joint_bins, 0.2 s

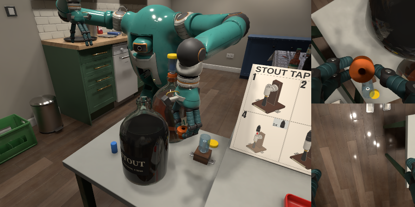R joints 95 73 -43 121 109 -109 -15, 387 -207 380, 0 0 -100, 0 100 0, 126, tips 0 -75 146, 12 74 147, -12 74 147. L joints 80 84 -68 75 -83 80 -105, 526 497 197, 2 0 -100, -41 -91 0, 29, tips 0 23 145, 12 -23 146, -12 -23 146. Torso joints 437. Base. Camera 956 708 527, -72 -53 -45, -60 80 0

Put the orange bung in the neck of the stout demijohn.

128 128 128 128 128 128 128 255 128 128 128 128 128 128 128 128 128 144 129 134 136 127 148 141 29 128 128 128 128 128 128 128 128 128 128 128 128 128
